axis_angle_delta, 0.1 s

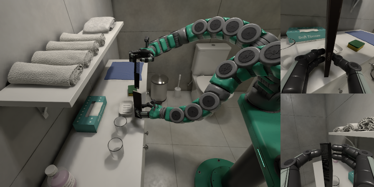R 755 5 370, 17 97 15, 98 -18 -1, 23, tips 0 -22 130, 12 18 131, -12 18 131. L 747 35 78, 92 -26 -28, -26 -96 2, 10, tips 0 14 146, 12 -13 147, -12 -12 147. Camera 564 567 656, 24 -73 -64, -96 -28 -4

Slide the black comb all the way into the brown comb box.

right position: -0.1 0.1 -0.6; rotation: -0.44 0.37 -0.82 1.2; gripper: 0.8; thumb: 0.0 0.5 -0.3; index: 0.0 -0.4 -0.1; middle: 0.0 -0.2 -0.1
left position: 0.0 0.0 -0.1; rotation: 0.49 0.83 -0.25 0.1; gripper: 0.0; thumb: 0.0 -0.6 -0.3; index: 0.0 0.6 -0.2; middle: 0.0 0.5 -0.2
